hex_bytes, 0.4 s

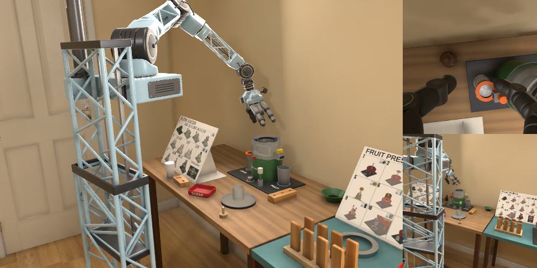R 279 446 1932, 23 97 6, 35 -2 -94, 56, tips 0 -32 176, 30 124 157, 0 47 178, -30 125 157. Camera 707, -1 25 97, 100 5 0

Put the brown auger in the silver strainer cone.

76C58BC4682697C68CB708008008008008008008007DC801800800800
